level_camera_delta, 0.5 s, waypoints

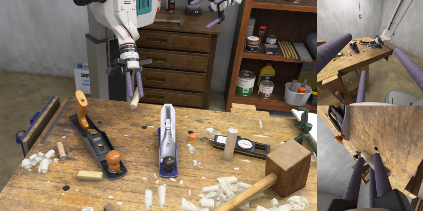R -61 632 1004, 18 67 -72, -39 72 58, 29. L 205 427 1342, -62 8 -78, -77 -25 58, 116. Camera 722, 2 56 83, 100 -4 0

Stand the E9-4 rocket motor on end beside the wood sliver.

R565497526521548457492 L500500500500500500500
